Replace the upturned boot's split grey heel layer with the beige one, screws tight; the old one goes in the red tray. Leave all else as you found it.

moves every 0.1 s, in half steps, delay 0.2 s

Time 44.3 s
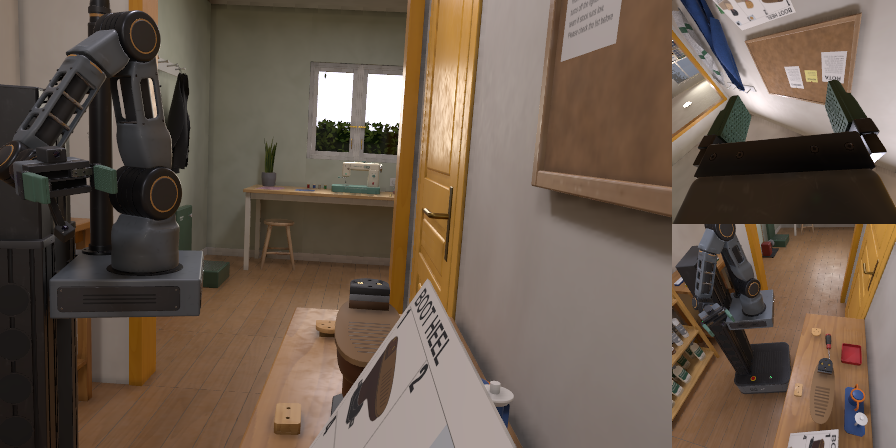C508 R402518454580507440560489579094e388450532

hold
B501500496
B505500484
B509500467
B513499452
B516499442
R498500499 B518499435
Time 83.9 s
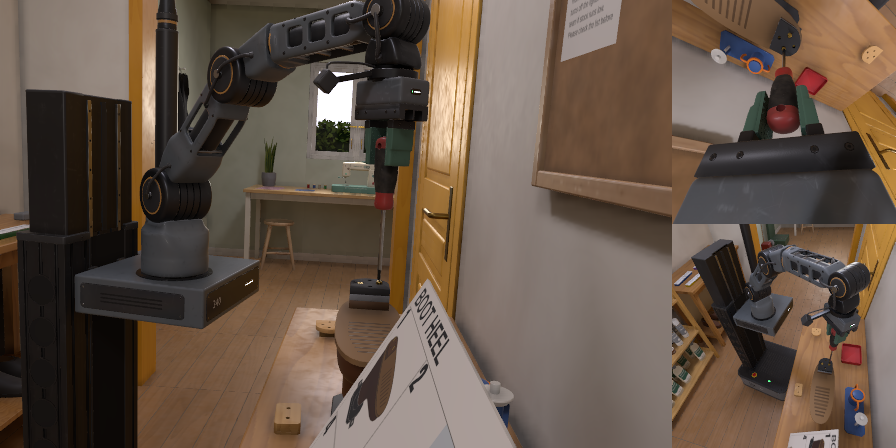C508 R514504444500600500448500585031e452470499

R498504499500416500500
R498504499499398502500
R498504499499396502500
R498504499499394502500
R499504498499396502500
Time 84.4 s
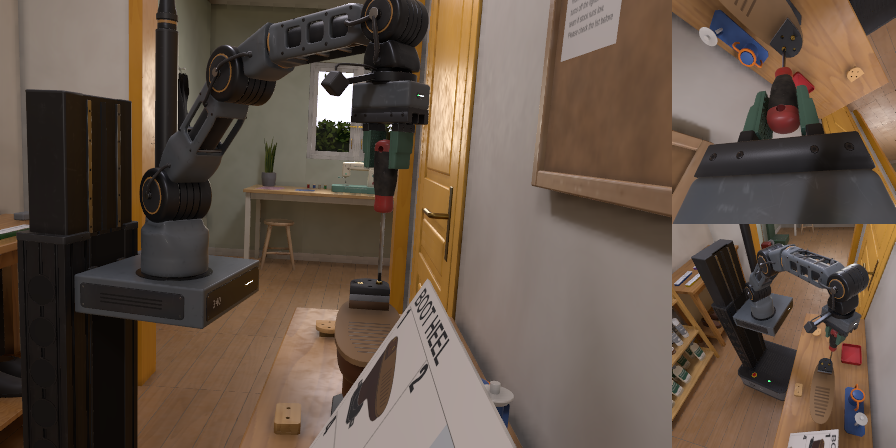C508 R513505444500600500417501555031e451470500

R499504498499394502500
R499504498499394502500
R499504498499394502500
R499504496499394502500
R499504496499394502500
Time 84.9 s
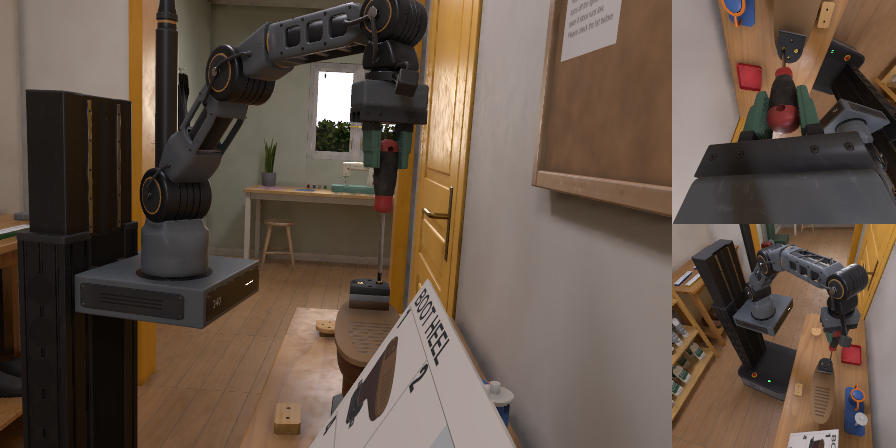C508 R513505444501600500408500460031e451469500

R501504496498396501500
R501504496498394501500
R501504496498394501500
R501504496498396499500
R501504496498394499500
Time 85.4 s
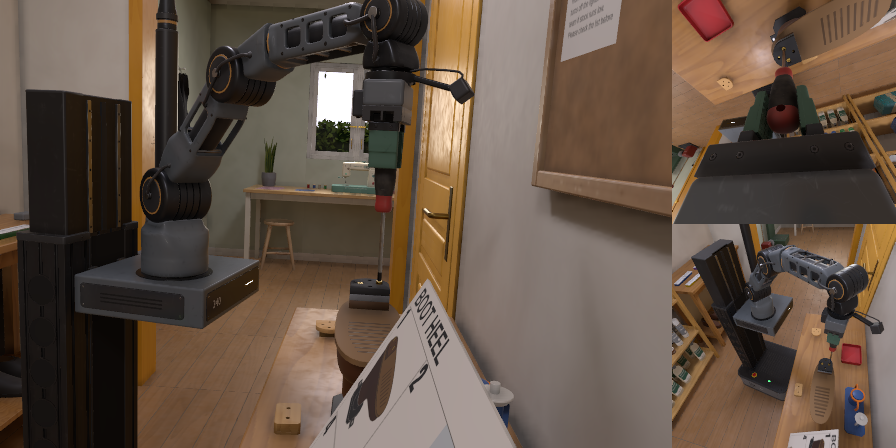C508 R513505444500600500485500401031e451470499

R503504497498394501500
R505504497498394501500
R503504497498394499500
R503504497500396500500
R504504499500394500500
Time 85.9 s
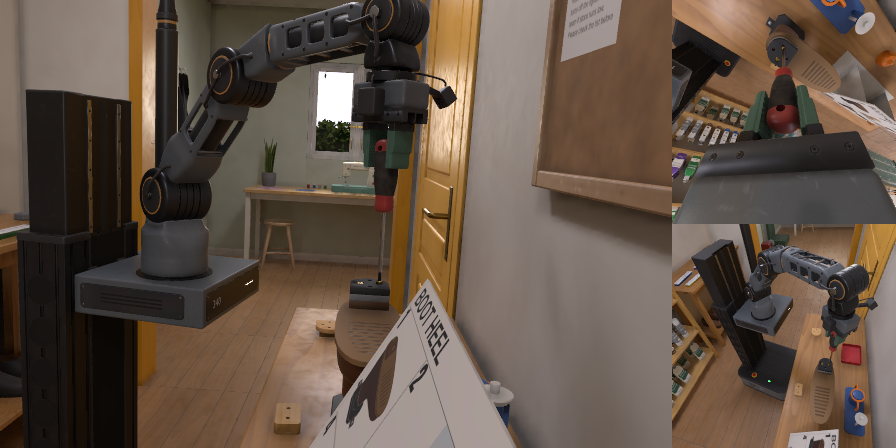C508 R513505443500600500575500434031e452471499

R504504501498394499500
R502504501498396499500
R502504499500402500500
R502504499500438500500
hold
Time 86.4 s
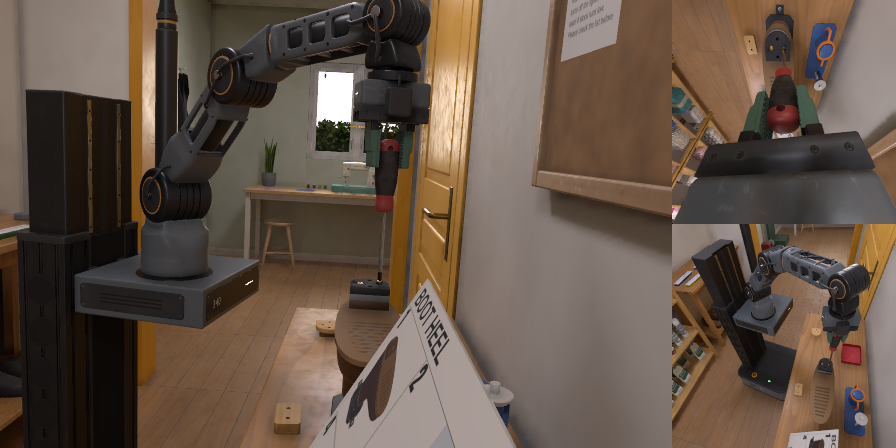C508 R513505443500600500596500527031e452471499

hold
hold
R502498499
R502492499501506498500
R501492498501544498500
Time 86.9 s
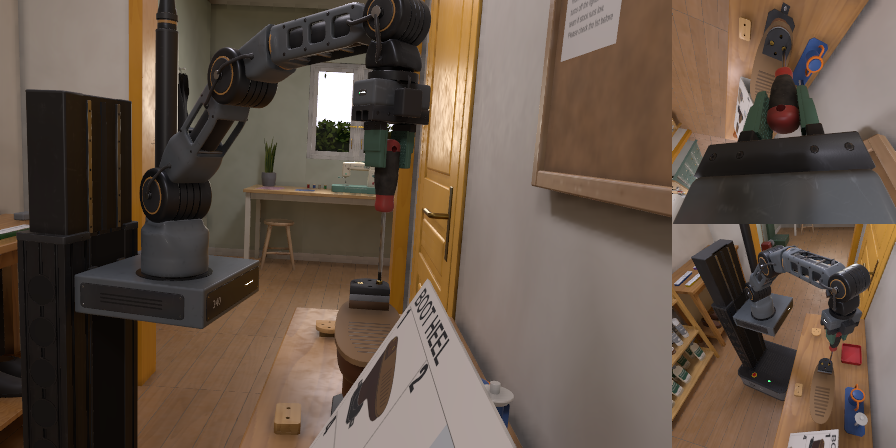C508 R514505443500600500586501551031e452471499

R498496499501584498500
R498498499501598498500
R498498499500602500500
R498500499502602501500
R498500499502604501500
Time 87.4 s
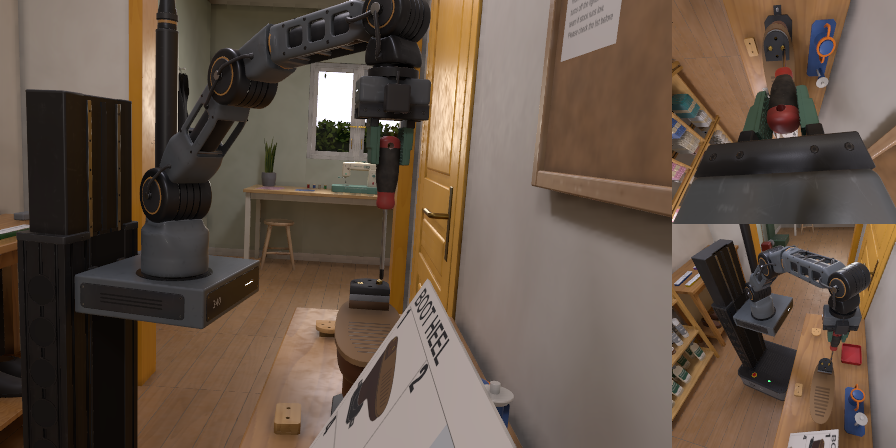C508 R514504443501600500600499501031e452471498

R498500499500606500500
R498500501500604500500
R498500501501602498500
R498500499501604498500
R499498502500604500500
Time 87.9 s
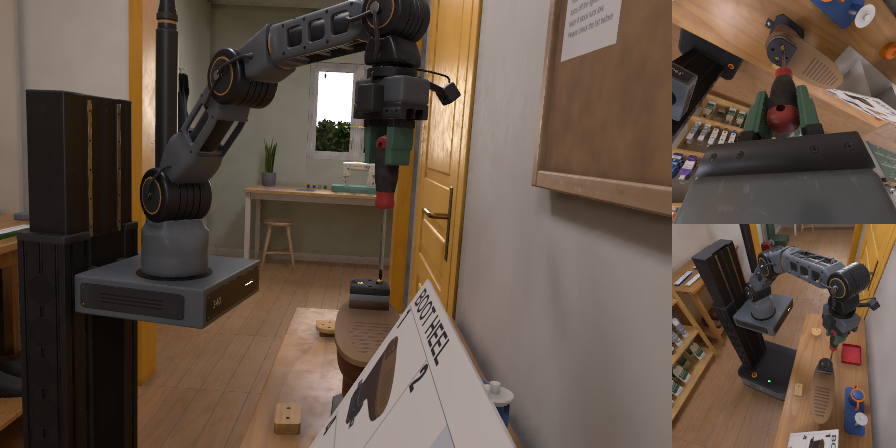C508 R513504443500600500555500417031e452471498

R499498502500604500500
R499498502500602500500
R499500502501602498500
R501500502501604498500
R499498502501604498500
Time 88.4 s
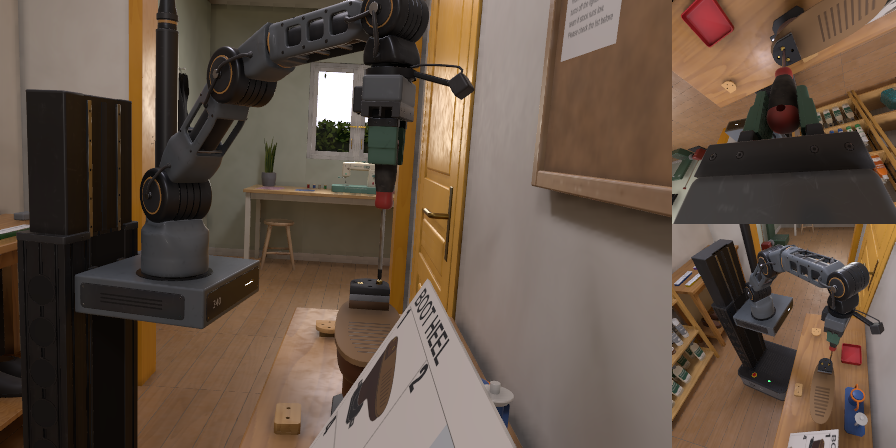C508 R513504443500600500460500408031e451470499

R499500502501602498500
R501500502502602501500
R502498501502604501500
R502500501501604498500
R500500500499602498500
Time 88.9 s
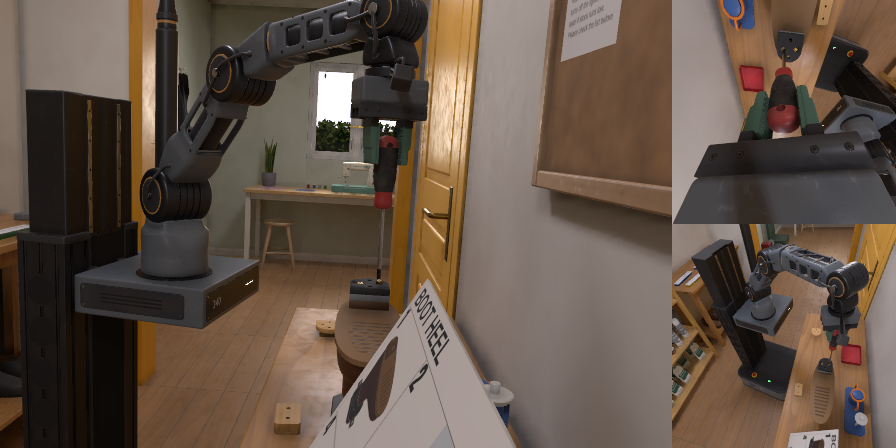C508 R513504444500600500401500485031e451470499

R502498501500602500500
R504500501500604500500
R502502501500596500500
R500506500501558498500
R500510500501512498500
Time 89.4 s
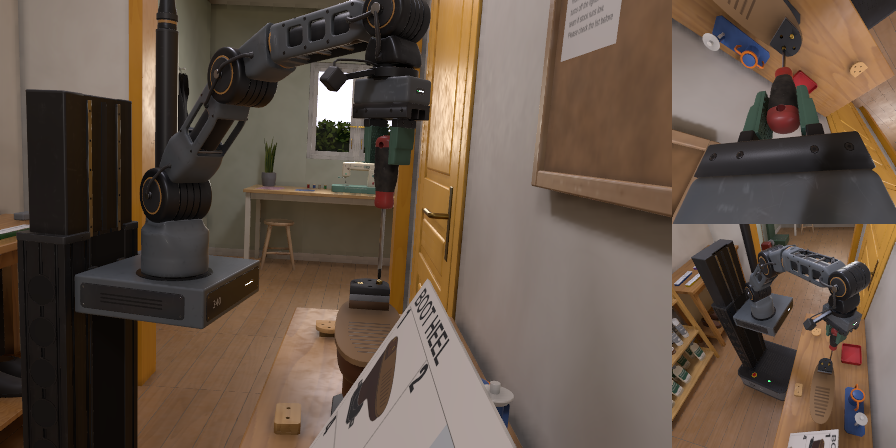C508 R514504444500600500434500575031e452470499

R498508499500458500500
R500504500499416502500
R498504499499398502500
R498504499499392502500
R498504499499392502500
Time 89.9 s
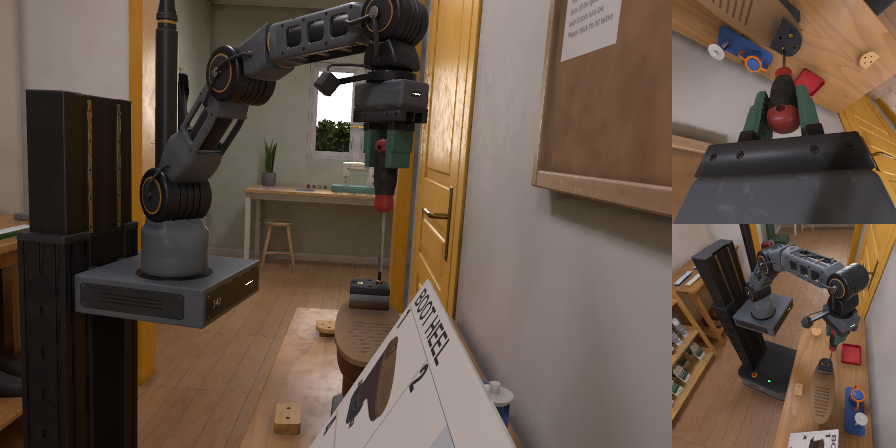C508 R513505444500600500429501571031e451470499

R499504498499394502500
R499504498499394502500
R499504498499394502500
R499504498499394502500
R499504496499392502500
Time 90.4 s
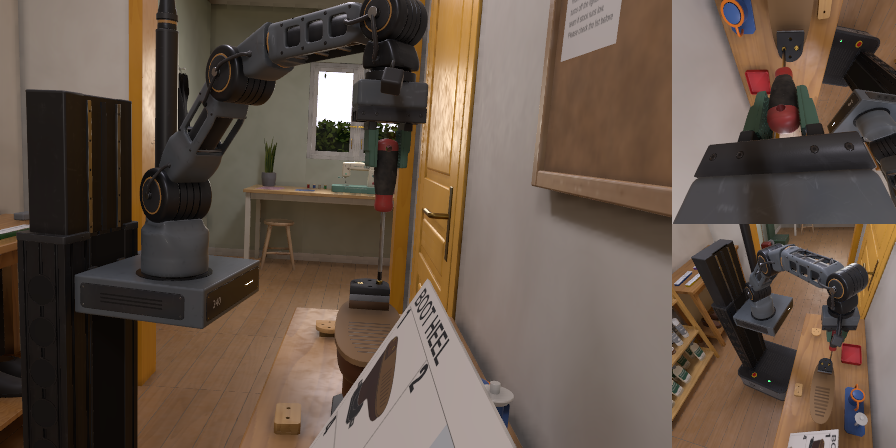C508 R513505444501600500403501477031e451470500

R499504496498392501500
R501504496498392501500
R501504496498392501500
R501504496498392501500
R501506496498394501500
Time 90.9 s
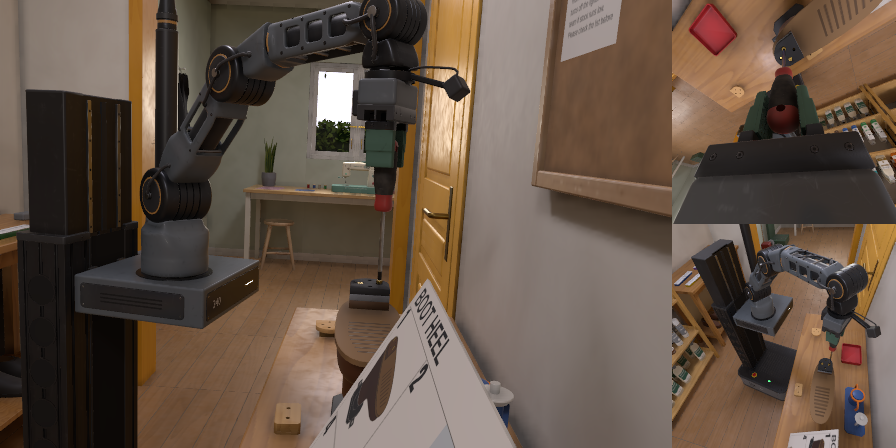C508 R513505444500600500468500405031e451470499

R503506497498394501500
R503506497499394502500
R503506497500392500500
R502504499500392500500
R502504499498400499500
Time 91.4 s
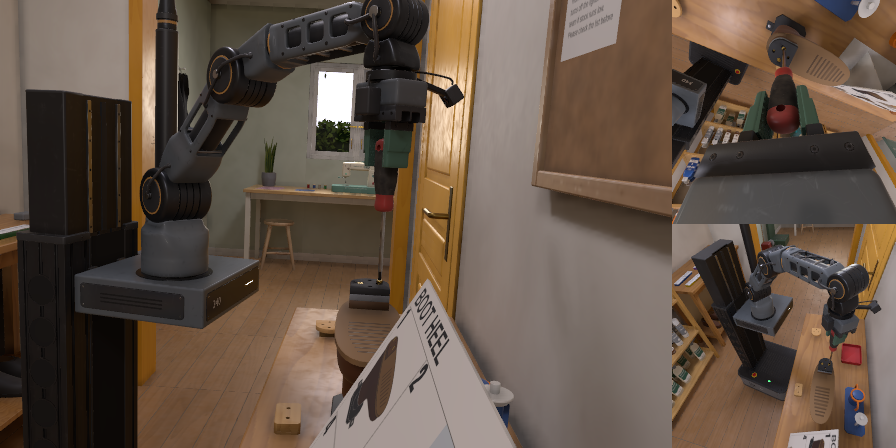C508 R513505443500600500563500422031e452471499

R502504499498438499500
R502504499500478500500
hold
hold
R502494499
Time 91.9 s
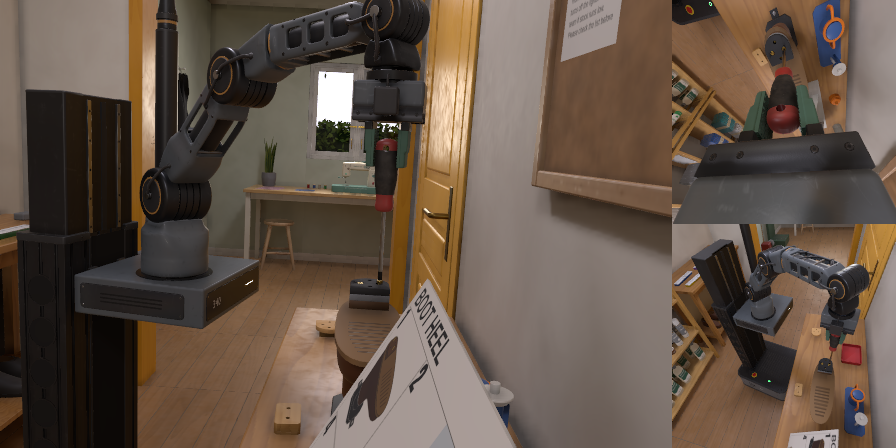C508 R513505443500600500598500479031e452471498

R501486498500506500500
R498488499499540498500
R494494500499578498500
R492498500500594500500
R492500500502596501500
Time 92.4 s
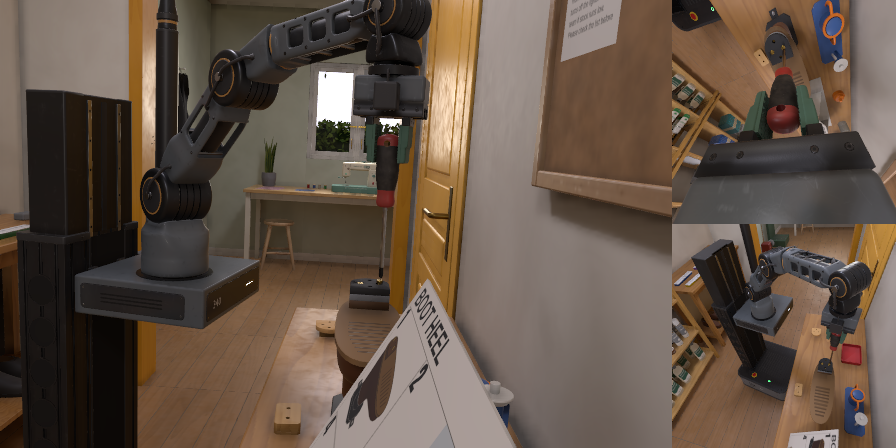C508 R513503443500600500594500466031e452471498

R493500502501594498500
R493498502501596498500
R493498502502594501500
R494500500502596501500
R493500502500596500500
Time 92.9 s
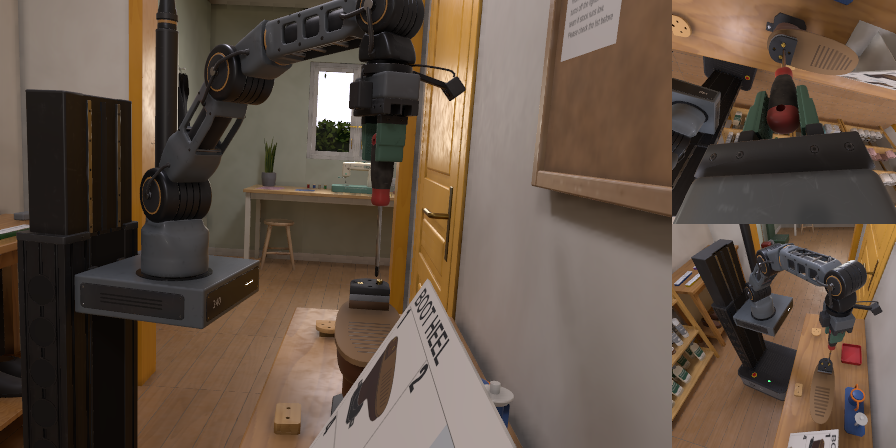C508 R511503443500600500531500405031e450469499

R493500502500594500500
R495500503500596500500
R496498501501596498500
R495498503501596498500
R495500503500596500500
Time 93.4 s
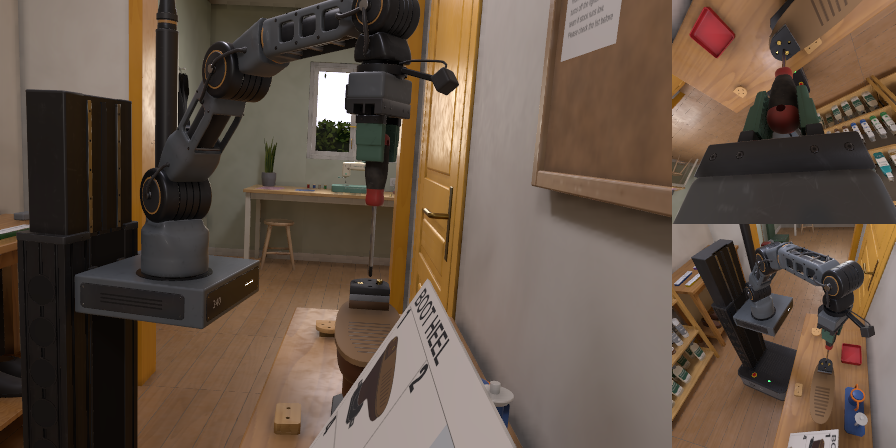C508 R510503443499600500443500418031e449468500

R496500501500596500500
R496500501501594498500
R495498503501596498500
R496498501500596500500
R496500501500596500500
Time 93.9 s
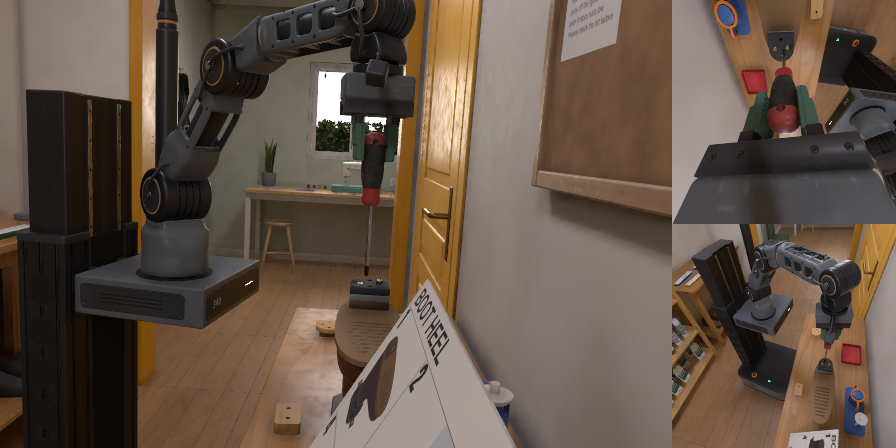C508 R508503444500600500400500497031e447467501

R496502499500594500500
R496504499501598498500
R498510499501592498500
R498508501500554500500
R498502501500518500500
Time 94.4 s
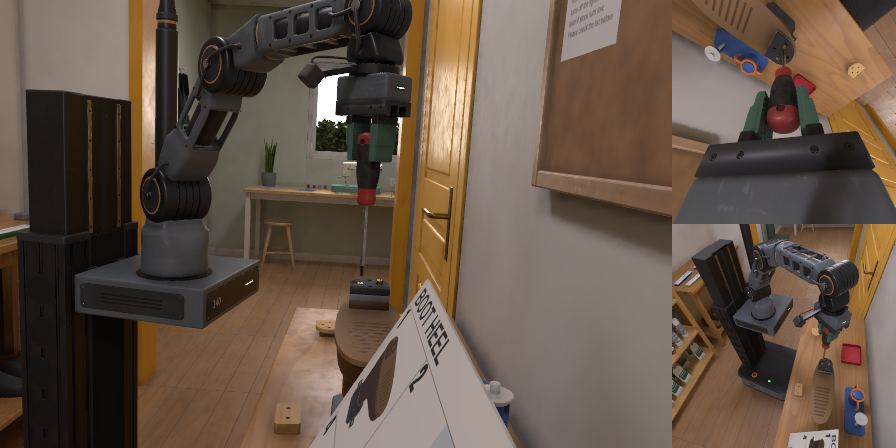C508 R507503444500600500438500578031e446466502

R500498500
hold
hold
R500502500
R499506502
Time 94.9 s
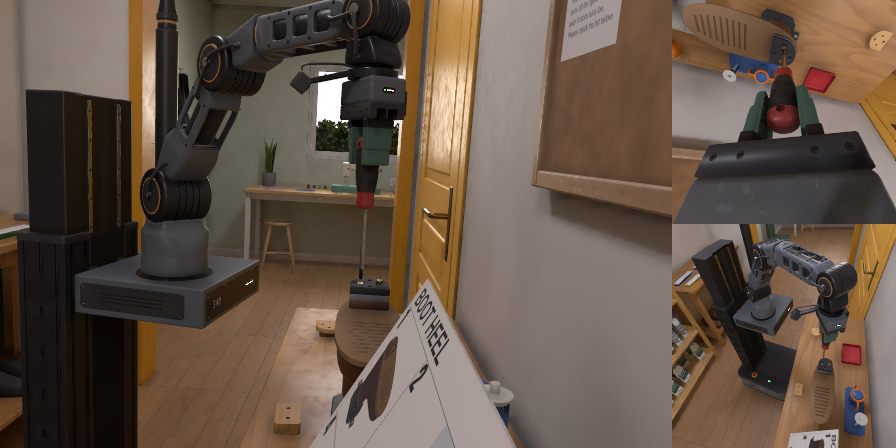C508 R507504444500600500459500591031e446465502

R500512500
R500512500500494500500
R498508499500456500500
R498506499499416502500
R498506499499400502500
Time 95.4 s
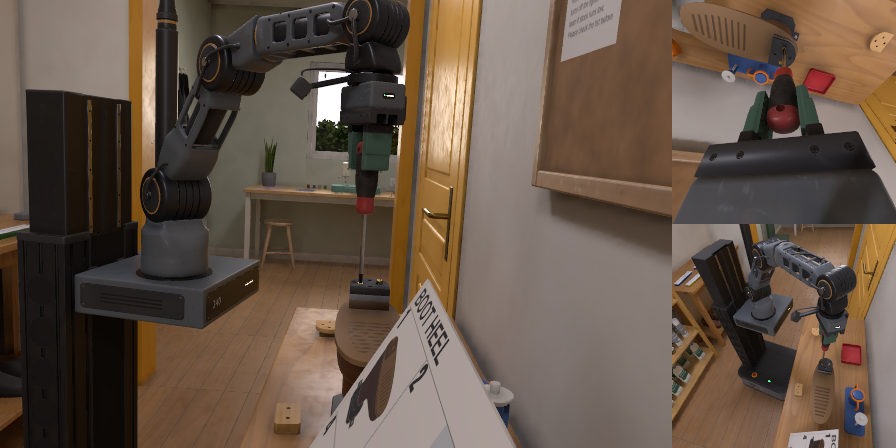C508 R507506444500600500457500590031e446465502

R498506499499394502500
R498506499499394502500
R499506498499394502500
R499506498499396502500
R499504498499396502500
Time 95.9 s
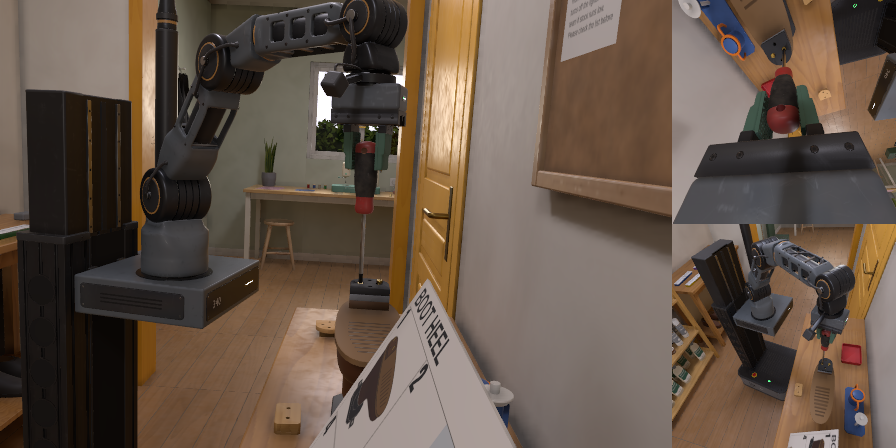C508 R506506444501600500402501522031e445465502

R499504498498394501500
R499504496498394501500
R499504496498396501500
R499504496498396501500
R501504496498396501500
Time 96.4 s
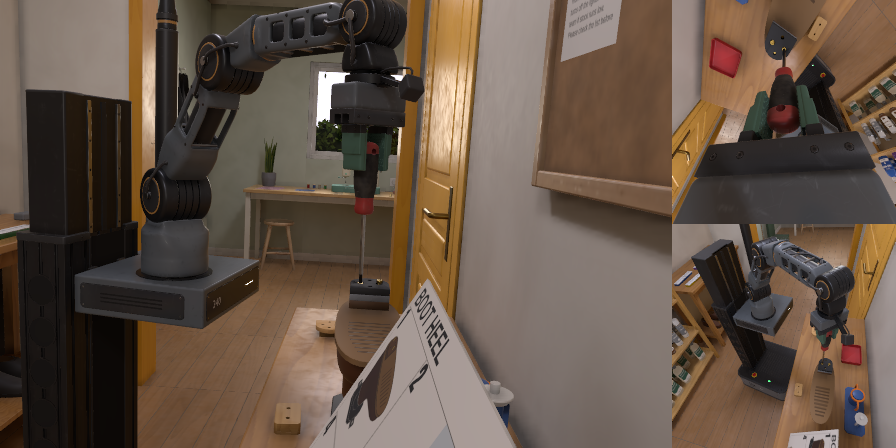C508 R506506444501600501429501430031e445465502

R501504496498394501500
R503504497498396501500
R503504497498396501500
R503504497498396499500
R503504497498396499500
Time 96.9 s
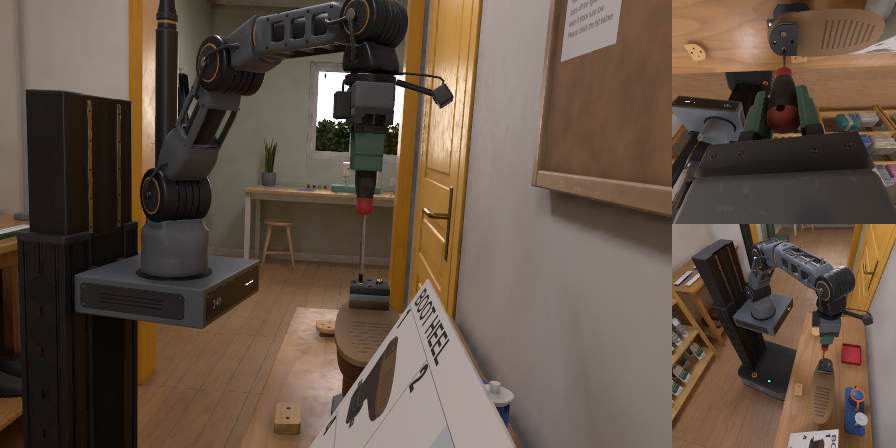C508 R506506444500600501521501402031e446465502

R503504497498396499500
R504504499498396499500
R504504499498396499500
R504504499498396499500
R502504499500396500500
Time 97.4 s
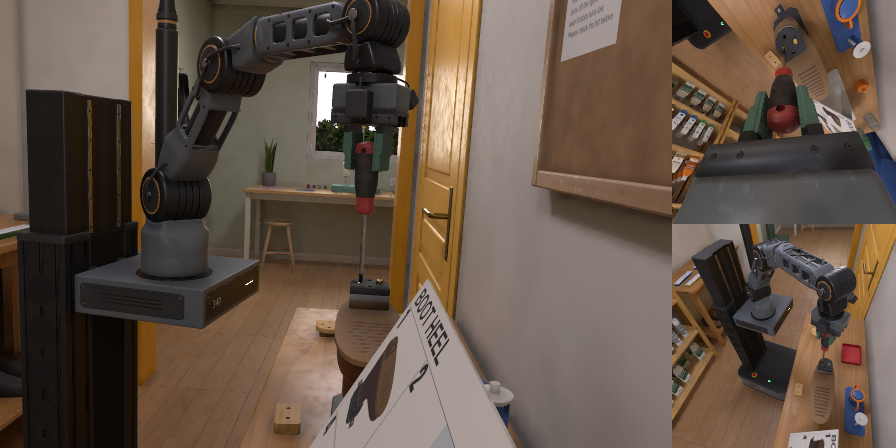C508 R506506443499600501594501465031e446466501

R502504501500404500500
R502504501500440500500
R502504501500478500500
hold
R500504500501500498500
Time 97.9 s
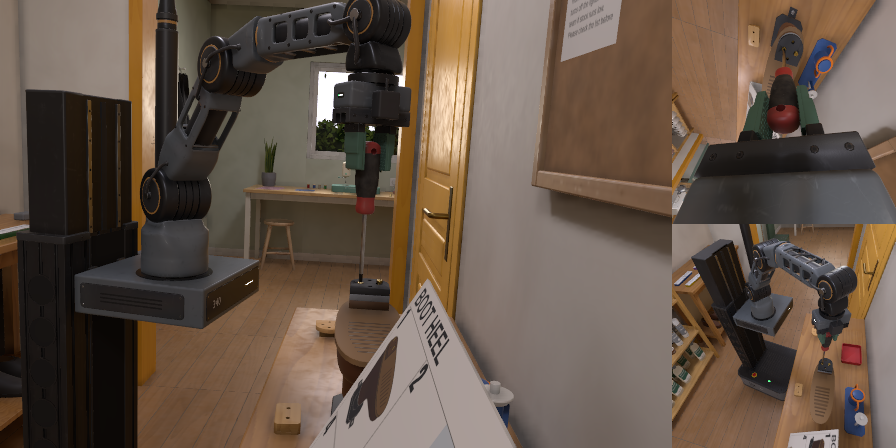C508 R507506443499600500588501547031e446466501

hold
hold
R502498499
R502492499500508500500
R500492500501546498500
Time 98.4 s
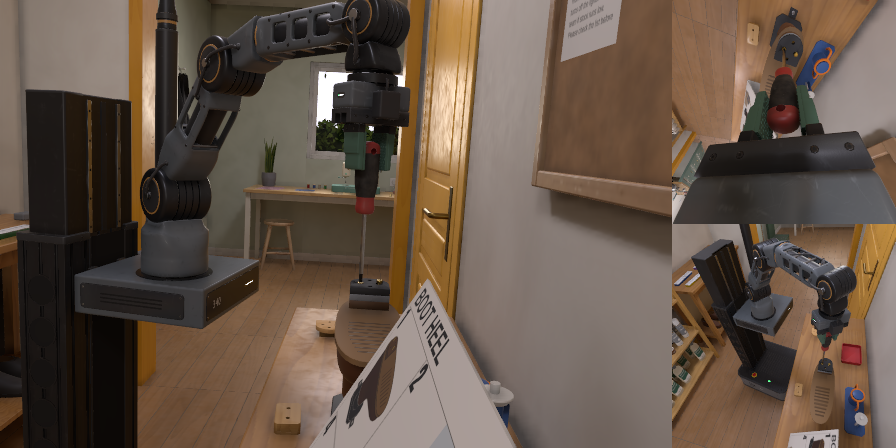C508 R507506443500600500587500549031e446466502

R498496499501584498500
R498498499500600500500
R500500500500604500500
R498500499500604500500
R498498499500604500500
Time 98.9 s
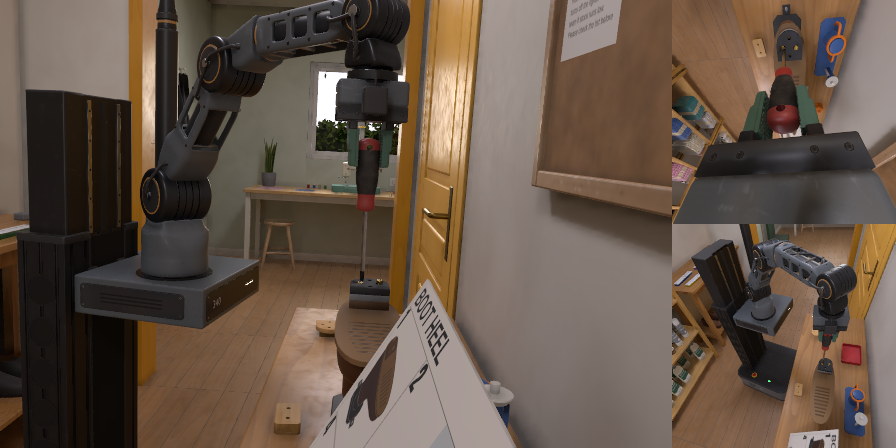C508 R507505443500600500600500498031e446466501

R498498499500604500500
R498500501501604498500
R498500501501602498500
R498500501500604500500
R499500502500604500500
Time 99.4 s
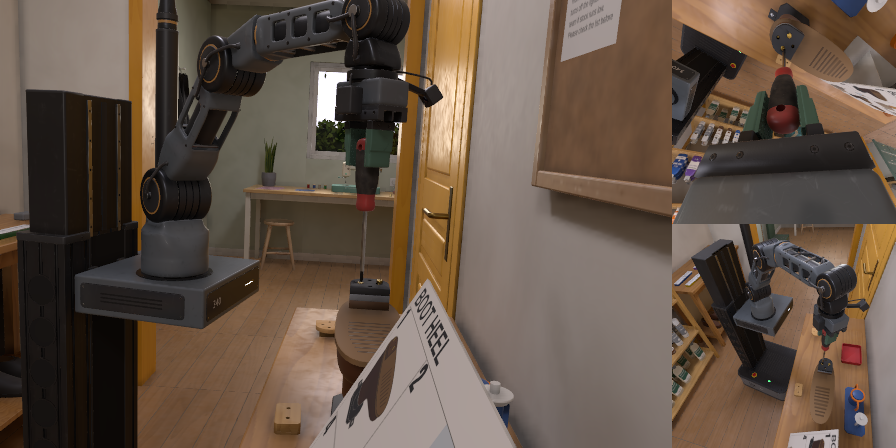C508 R506505443500600500552500415031e446465502

R499498502501602498500
R499498502501604498500
R499500502501604498500
R501500502501604498500
R501498502502604501500
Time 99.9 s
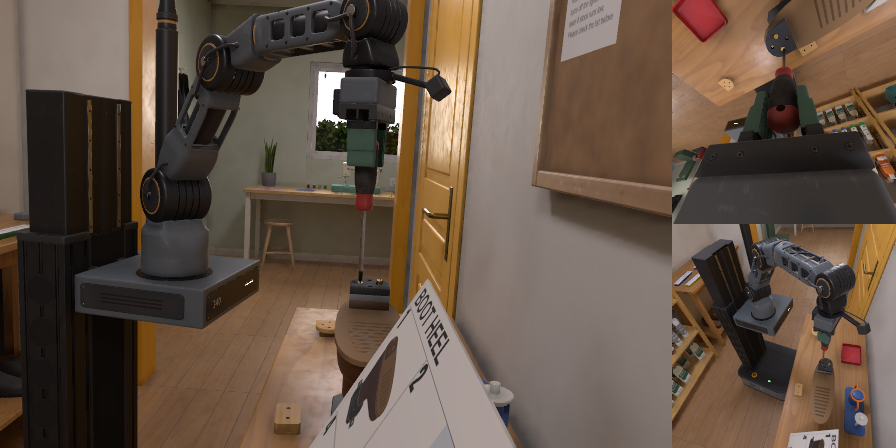C508 R506505444500600500457500410031e446465502

R500498500502602501500
R502500501501602498500
R501500502501604498500
R502500501500602500500
R502500499500604500500
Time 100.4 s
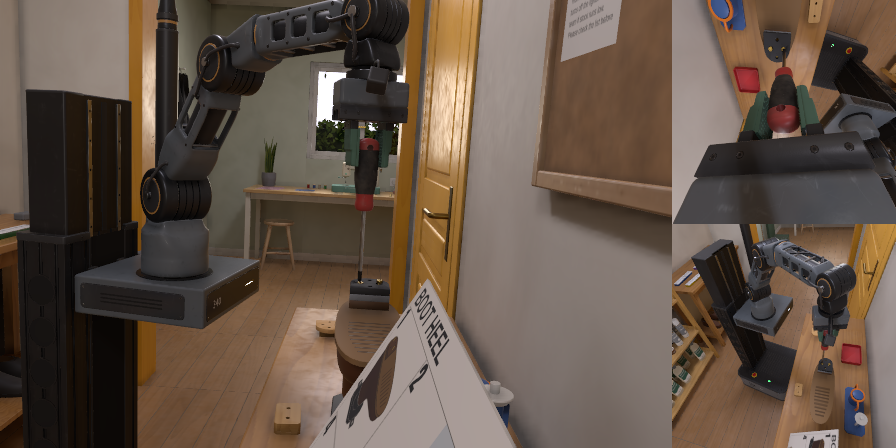C508 R506505444500600500401500488031e446465502

R502498501500604500500
R500498500501602498500
R500502500501596498500
R500506500500558500500
R502510501500512500500
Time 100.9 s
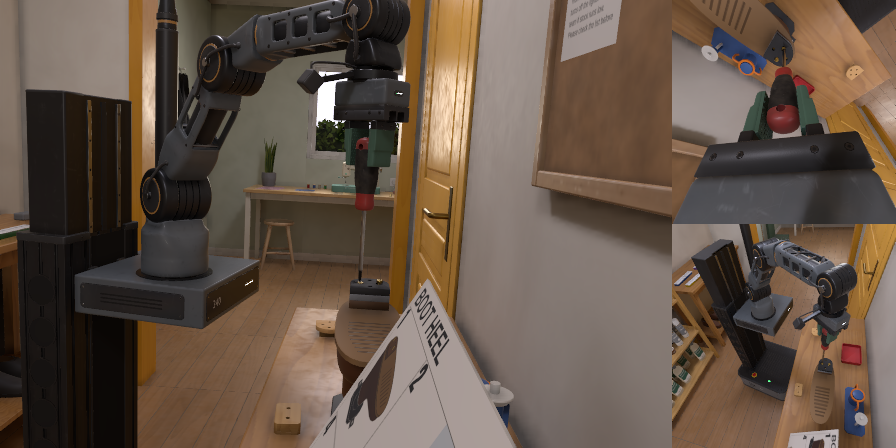C508 R507505444500600500437500577031e446465502

R500508500500458500500
R498504501499416502500
R498504499499398502500
R498504499499396502500
R496504499499394502500
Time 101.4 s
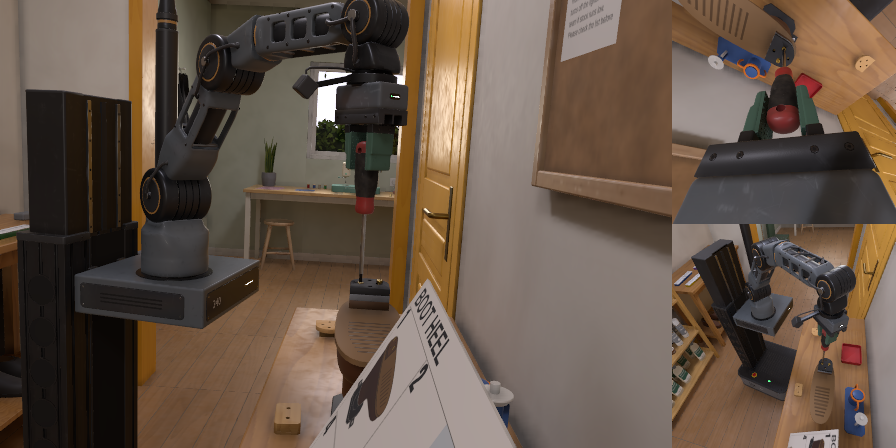C508 R507506444501600500431501572031e446465502

R497504497499396502500
R499504498499394502500
R499504498498396501500
R499504498498396501500
R499504496498396501500
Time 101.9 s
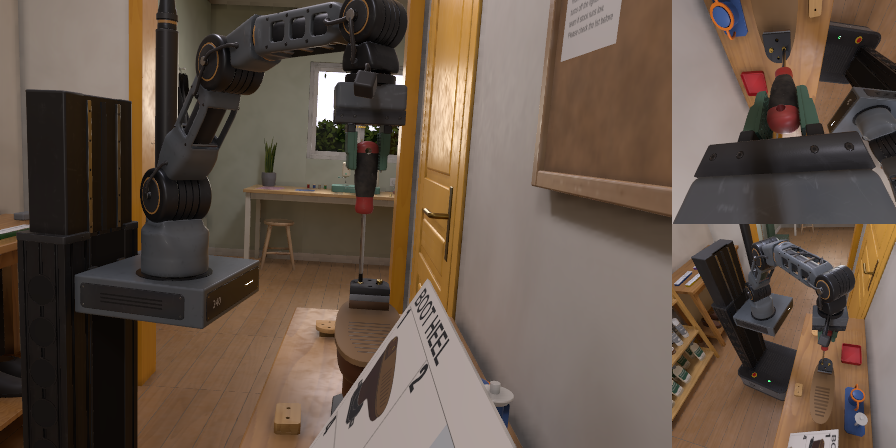C508 R506506444501600501402501482031e445465502

R499504496498394501500
R501504496498394501500
R501504496498396501500
R501504496498394501500
R501504496498394501500
